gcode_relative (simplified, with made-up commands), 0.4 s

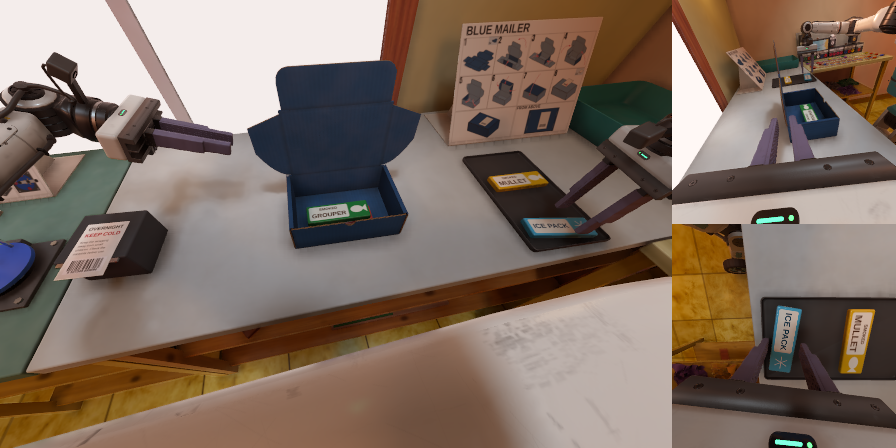R 308 -576 58, 0 0 -100, 98 -22 0, 57. L 565 102 169, -9 -95 -31, -100 10 0, 20. Base. Head -14 54. Camera 141 -17 429, 57 -14 -81, -23 -97 0

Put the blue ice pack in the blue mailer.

T1 G91 G1 X-0.1 Y-0.2 Z-35.6 A0.0 B0.2 C0.1 S53.2
